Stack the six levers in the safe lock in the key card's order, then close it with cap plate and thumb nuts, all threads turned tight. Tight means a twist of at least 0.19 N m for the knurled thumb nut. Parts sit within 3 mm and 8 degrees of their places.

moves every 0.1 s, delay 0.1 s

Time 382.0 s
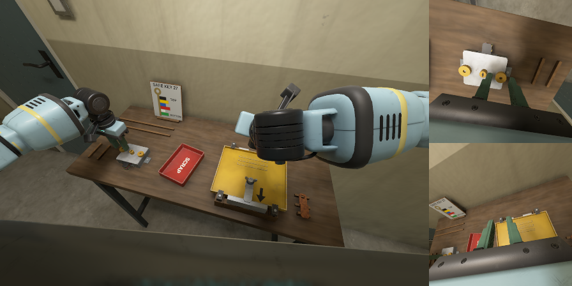C549 R528580336506564576595519476026e601541294 L408629357501600500401501513035e379567285

L500500500500450500500
L500500500500450500500
L500500500500450500500
L500500500500450500500
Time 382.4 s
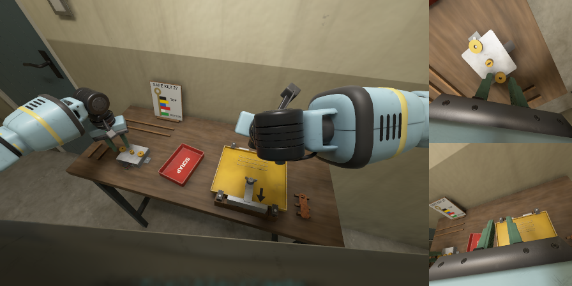C549 R528580336506564576595519476026e601541294 L409629357501600501419501441035e379569285

L500500500500450500500e501501500
L500500500500450500500
L500500500500451500500
L500501499499458500500
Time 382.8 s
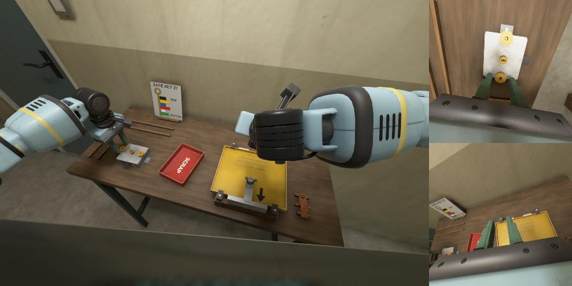C549 R528580336506564576595519476026e601541294 L409629358501600501482501402035e380570285

L500500501500467500497
L500503501500481500500
L499507500500494500500
L499508501
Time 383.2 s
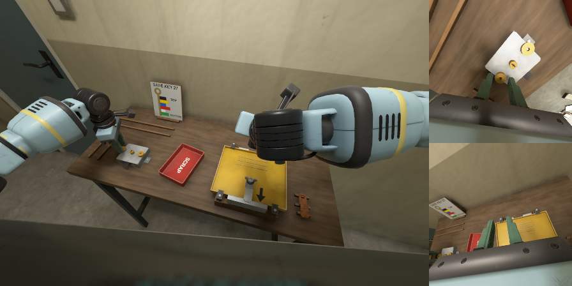C549 R528580336506564576595519476026e601541294 L409630358501600500523500403032e380572285

L499506501
L500503500
L500501500
hold
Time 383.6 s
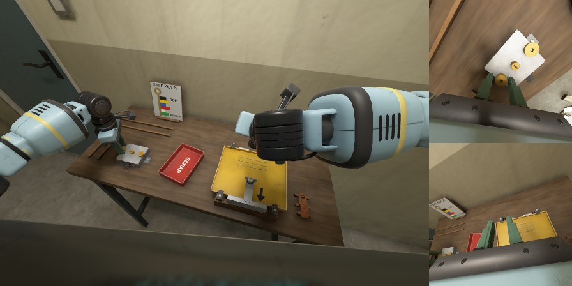C549 R528580336506564576595519476026e601541294 L408633358501600501523500403032e381572285

L500500500500500500481
hold
hold
hold
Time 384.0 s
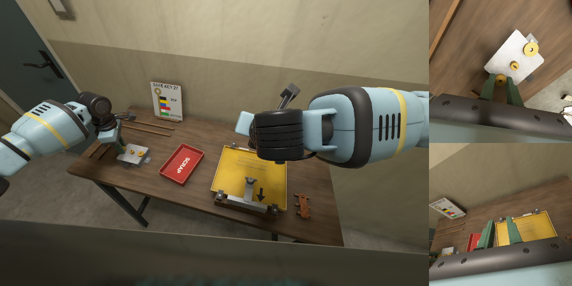C549 R528580336506564576595519476026e601541294 L408633358501600500523500403023e381572285

L500500501501502500500
L500500501501514500500
L500500501501529500500e498495501
L500500501501542500500
L500500501501550500500
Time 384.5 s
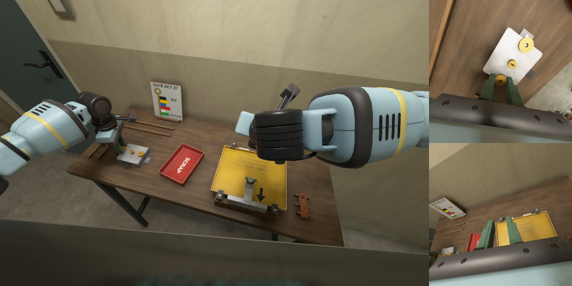C549 R528580336506564576595519476026e601541294 L408633357501600500492500400023e380571285

L500500501501553500500
L500500501501554500500
L500500501500554500500e498494501
L500500500500554500500
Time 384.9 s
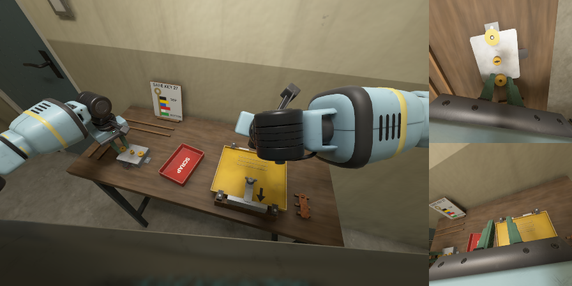C549 R528580336506564576595519476026e601541294 L408633358500600500423501436023e380569286

L500500500500555500500
L500500500500554499500
L499500500500554499500
L499500500500554500500e499495501
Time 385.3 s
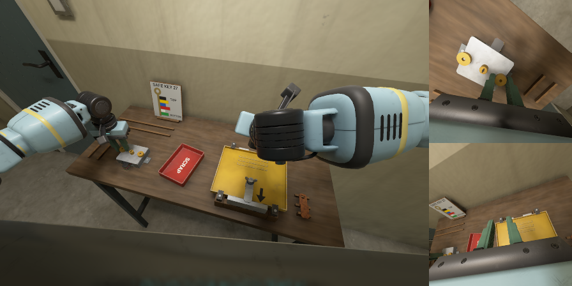C549 R528580336506564576595519476026e601541294 L408632357500600500401500514023e380568286

L499500500500554500500
L499500500500554500500
L499500500500554500500
L499500500500553500500
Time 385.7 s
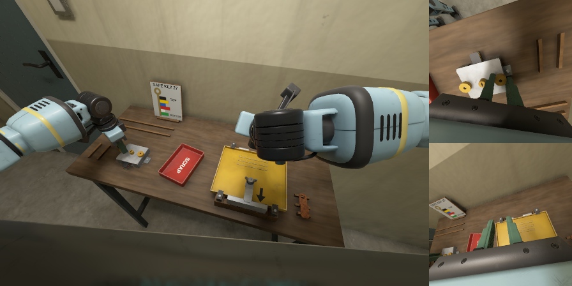C549 R528580336506564576595519476026e601541294 L408632357500600501443500582023e379567286

L499500500500554500500e500495501
L498500501500554500500
L498500501500554500500
L498500501500554500500
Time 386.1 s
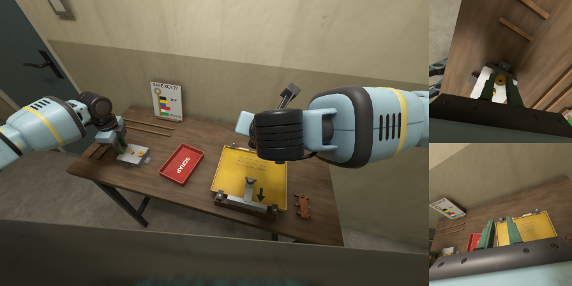C549 R528580336506564576595519476026e601541294 L409633358501600501521499598023e379566287

L498500501500554501500
L498500501500554501500e499495502
L498500501500554500500
L499500502500552500500
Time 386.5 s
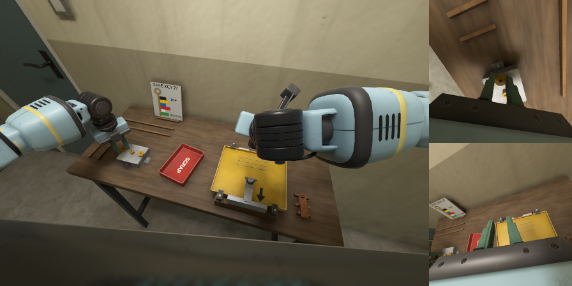C549 R528580336506565576595519476026e601541294 L408632357500600500586499551023e379564287

L499500502501545501500
L499500502501534500500
L499500502501519500500
hold
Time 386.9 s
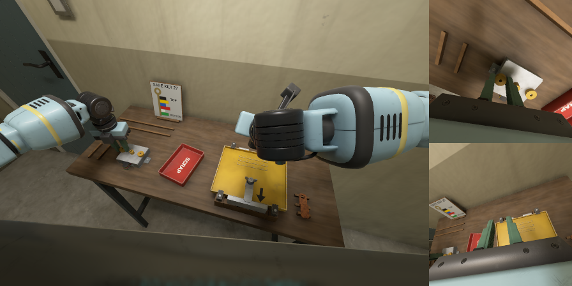C549 R528580336506564576595519476026e601541294 L408632357500600500600500493023e379564287

hold
L499500502500485500510
L499500502500469500508e500499501
L499500502501457501500
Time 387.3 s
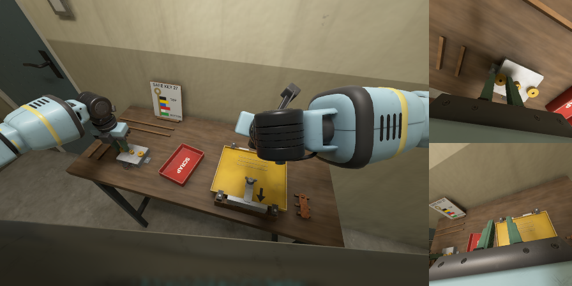C549 R528580336506564576595519476026e601541294 L408632357500600500600500506032e379564287

L500501500500450501500
L500500499500446500500
L501500500500445500500
L501500500500446500500e501500500
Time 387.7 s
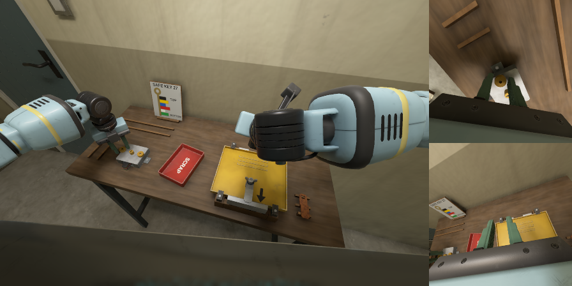C549 R528580336506564576595519476026e601541294 L408632357500600500568500573031e379565286

L500500500500446500500
L500499500500445500500
L500501499500446500500
L500500500500446500500
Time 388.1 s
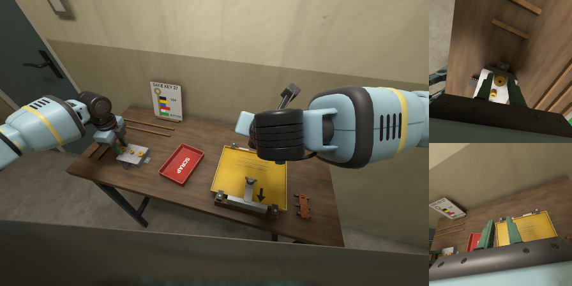C549 R528580336506565576595519476026e601541294 L408632357500600500491500600031e379566286

L500500500500446500500e500500500
L501500500500445500500
L500499500500445500500
L500500500500445500500
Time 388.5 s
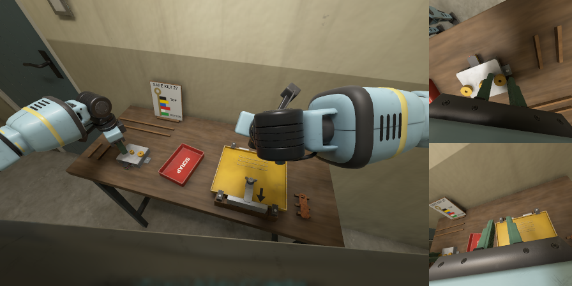C549 R528580336506564576595519476026e601541294 L408632357501600500421500561031e379567286

L500500500500446500500
L500500500500446500500e500501500
L500500500500446500500
L500500500500445500500
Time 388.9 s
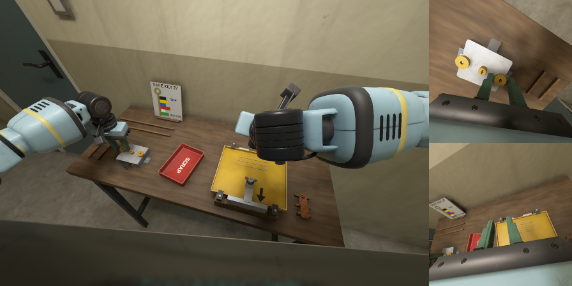C549 R528580336506565576595519476026e601541294 L408632357501600501401501483031e379568286

L500500500500445500500
L500500500500445500500
L500500500500446500500e500501499
L500500500500446500500
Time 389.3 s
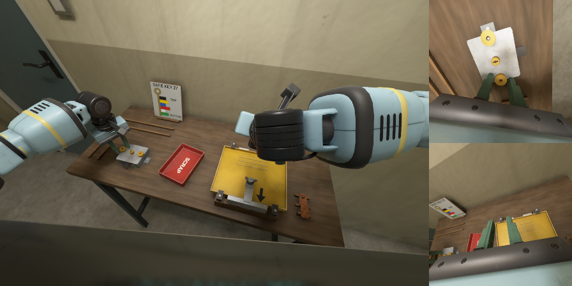C549 R528580336506564576595519476026e601541294 L408632357501600501447501415031e380570285

L499499501500445500500
L500500500500446500500
L500500500500447500500
L501500499500455500500e500502499
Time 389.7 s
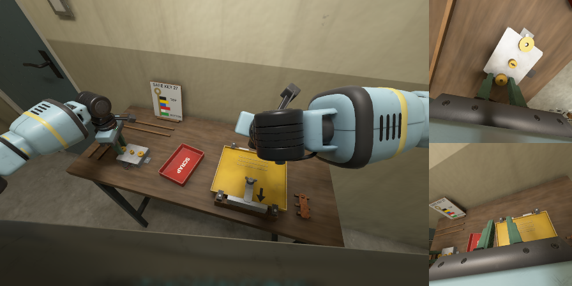C549 R528580336506564576595519476026e601541294 L408632358500600501526501403031e381572285

L500500500500468500484
L500500501500496500500
L499500501501523500500
L499500501501541500500
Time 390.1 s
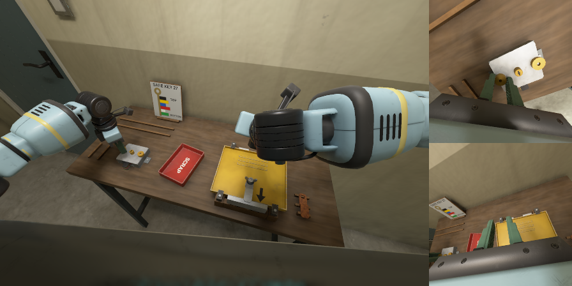C549 R528580336506564576595519476026e601541294 L408632357501600501551500414024e380572285

L499500501500551500500
L499500501500555500500e499493502
L499500501501555500500
L499500501501555500500
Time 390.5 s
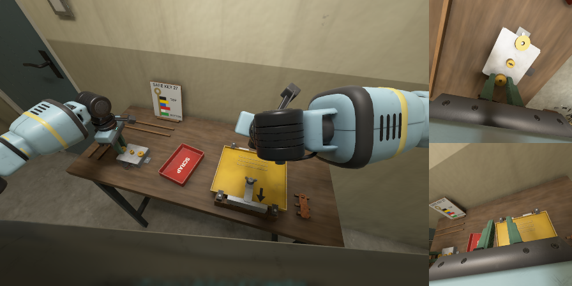C549 R528580336506564576595519476026e601541294 L408632357501600500478501402023e380570285

L499500501500555500500
L499501501501555500500
L499501501501555500500e498494501
L499501501500555500500
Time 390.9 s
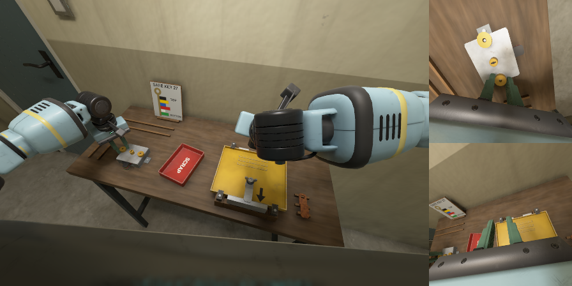C549 R528580336506564576595519476026e601541294 L408632357501600500413501451023e380569286

L499501501500555500500
L499501501501555500500
L499501501501555500500
L499501501500555500500
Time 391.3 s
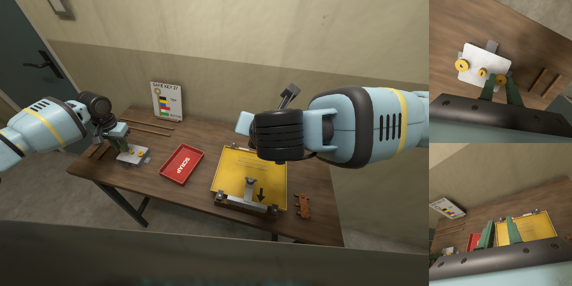C549 R528580336506564576595519476026e601541294 L408632357501600500405501531023e379568286

L499501501500554500500e499494502
L499501501500554500500
L499501501500555500500
L499501501500555500500
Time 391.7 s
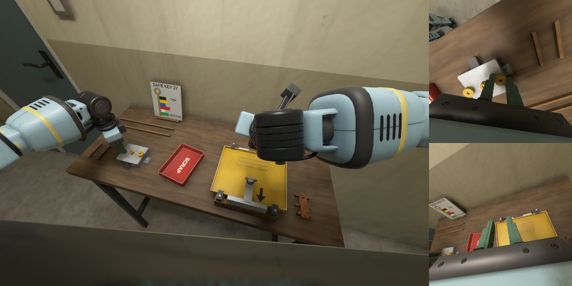C549 R528580336506564576595519476026e601541294 L408632357500600500459500591023e379566286

L499501501500555500500
L499501501500555500500
L499501501500554500500e499495501
L499501501500554500500
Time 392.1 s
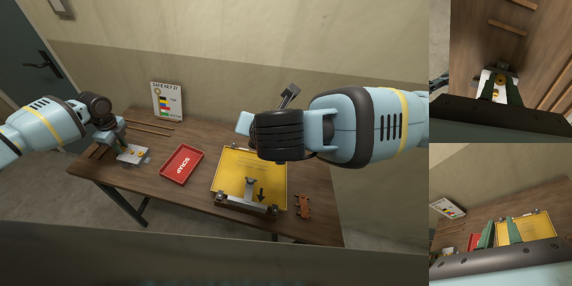C549 R528580336506564576595519476026e601541294 L408632357500600500540500592023e379565287

L499501501500555500500
L499501501500555500500
L499501501500553500500
L499501501500545500500
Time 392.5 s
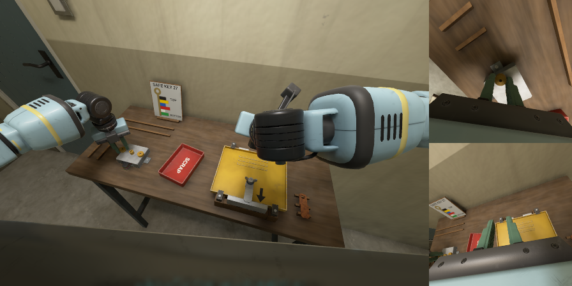C549 R528580336506564576595519476026e601541294 L408632357500600501594500533023e379564287

L499501501500535500500e500496500
L499501501500520500500
hold
hold
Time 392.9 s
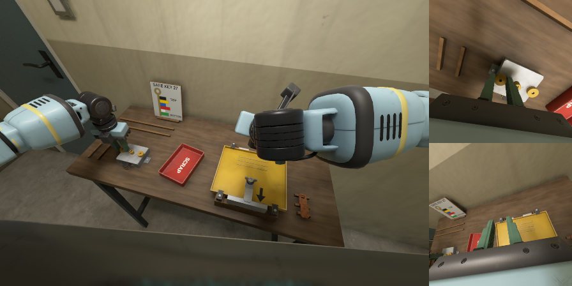C549 R528580336506564576595519476026e601541294 L408632357500600501600500490023e379563287

hold
L499501501500485500510
L499501501500469500508
L500501500500457500500
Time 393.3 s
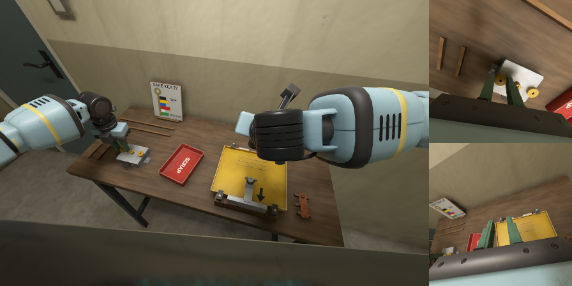C549 R528580336506564576595519476026e601541294 L408633358500600500600500506033e379564287

L501500500501450500500
L501500500500447500500e500500500
L500500500500445500500
L500500500500445500500
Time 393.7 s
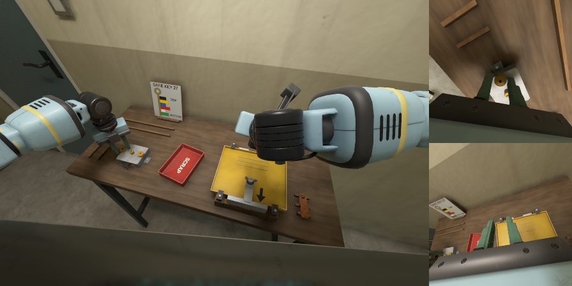C549 R528580336506564576595519476026e601541294 L408633358500600501568500573031e379564287

L500500500500446500500
L500500500500446500500
L500500500500446500500e501501500
L500500500500445500500
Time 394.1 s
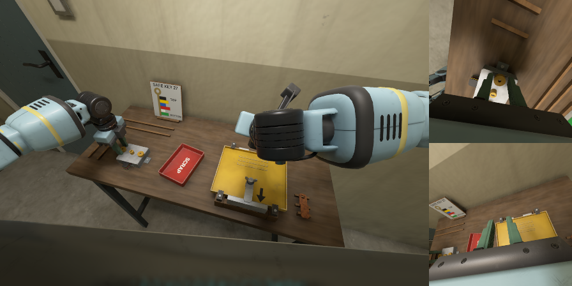C549 R528580336506564576595519476026e601541294 L408633357500600501492499600031e379566286

L500499500500445500500
L500501499499446500500
L500500500500446500500e500501500
L500500500500446500500
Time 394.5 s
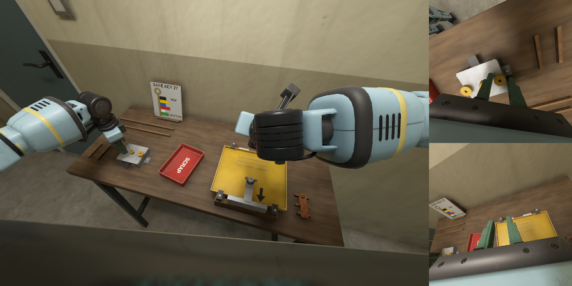C549 R528580336506564576595519476026e601541294 L408633358500600500421500561031e380567286

L500500500500445500500
L500501500500445500500
L500500500500446500500
L500500500500446500500e499501499
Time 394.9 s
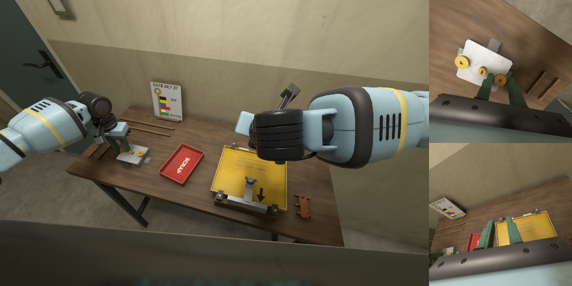C549 R528580336506564576595519476026e601541294 L408633358500600501402501483031e380569286

L500500500500445500500
L500499500500445500500
L500500500500446500500
L500500500500446500500
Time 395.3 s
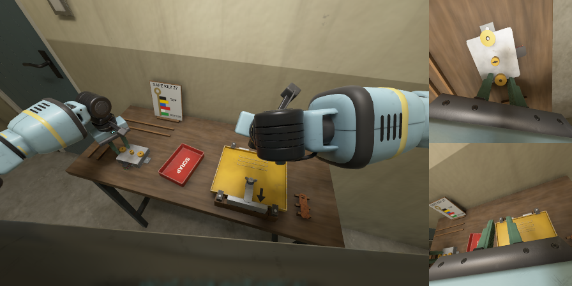C549 R528580336506564576595519476026e601541294 L408632357501600501446501416031e380570285

L500501500500445500500e500502499
L500500501500446500500
L500500500500447500500
L500500500500455500500
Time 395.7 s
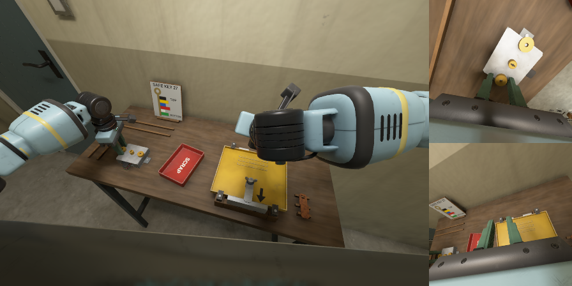C549 R528580336506564576595519476026e601541294 L408632357501600501526500403031e380572285

L500500500500468500484
L500500500500495500500
L500500500500523500500
L499500501501541500500e498493501
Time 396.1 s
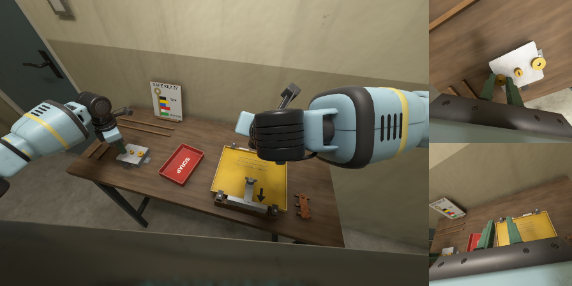C549 R528580336506564576595519476026e601541294 L408632357501600500551500414023e380573285

L499500501501551500500
L499500501501555500500
L499500501501555501490
L499500501500555500500
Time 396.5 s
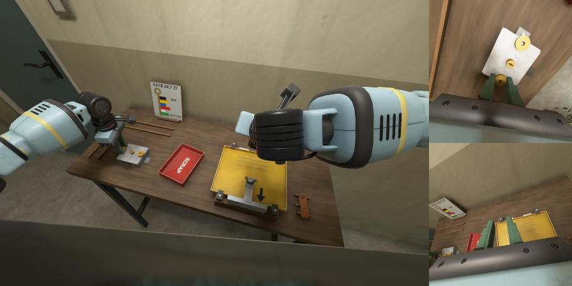C549 R528580336506564576595519476026e601541294 L408633357501600501478501402022e380571285

L500500501500555500500e499494502
L500500501500555500500
L499500501500555500500
L499500501501555500500
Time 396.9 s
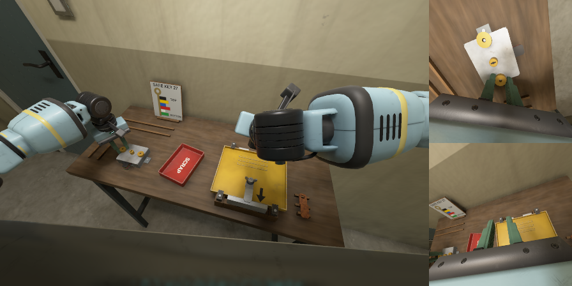C549 R528580336506564576595519476026e601541294 L408633357501600500413501451022e380569286

L499501501501555500500
L499501501501554500500e499494501
L499501501500554500500
L499501501500555500500
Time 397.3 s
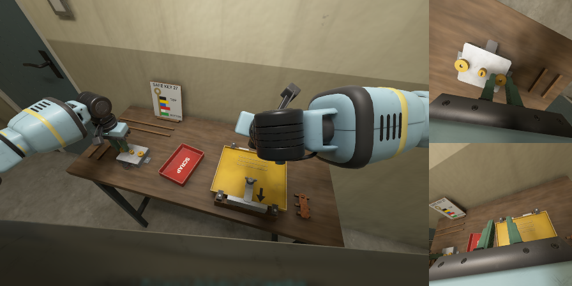C549 R528580336506564576595519476026e601541294 L408633358501600500405500531022e380567286

L499501501500555500500
L499501501500554500500
L499501501500554500500
L499501501500555500500e498495501
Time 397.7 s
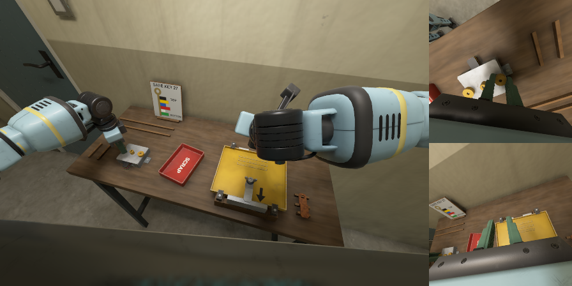C549 R528580336506564576595519476026e601541294 L408633358500600500459500591022e380567287

L499501501500555500500
L499501501500554500500
L499501501500554500500
L499501501500555500500
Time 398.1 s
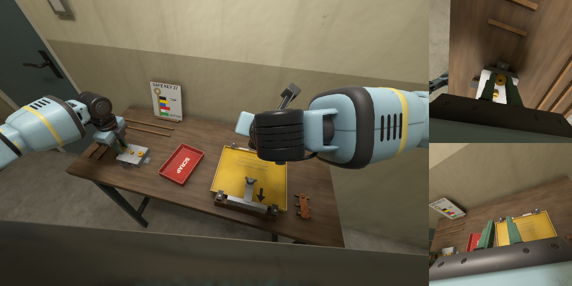C549 R528580336506564576595519476026e601541294 L408632357500600500540500592022e379565286

L499501501500555500500e500495501
L499501501500555500500
L499501501500553500500
L499501501500545500500
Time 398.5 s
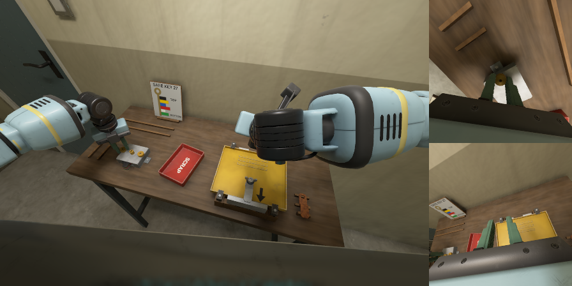C549 R528580336506564576595519476026e601541294 L408633357500600501595500532022e379564287

L499501501500534500500
L499501501500519500500
hold
L499501501500501500500
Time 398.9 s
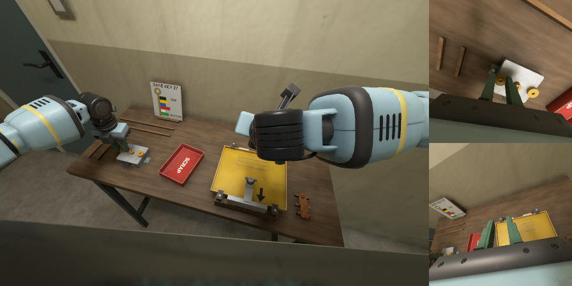C549 R528580336506564576595519476026e601541294 L408633357500600501600500490022e379564287

hold
hold
L499501501500485500510
L499501501500469500500
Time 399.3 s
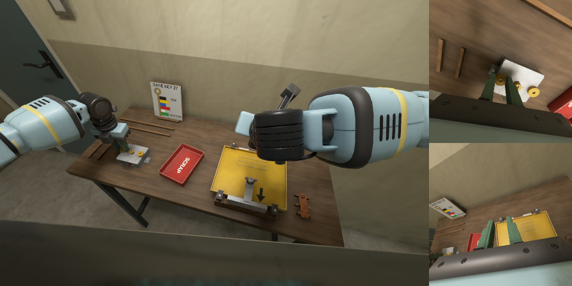C549 R528580336506564576595519476026e601541294 L408633357500600501600500493022e379564287

L499501501500457500500e501499501
L500500500500449500500
L501499500500446500500
L501501499500446500500
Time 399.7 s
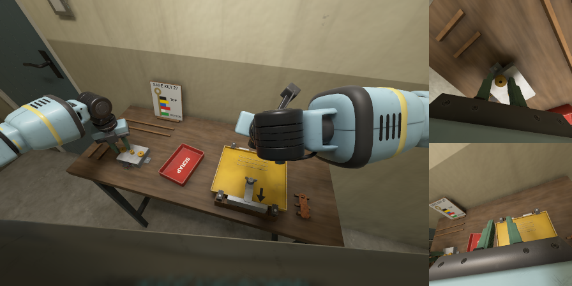C549 R528580336506564576595519476026e601541294 L408633358500600501582500557032e379565287

L500500500500445500500
L500500500500445500500e500501500
L500501500500446500500
L500500500500446500500
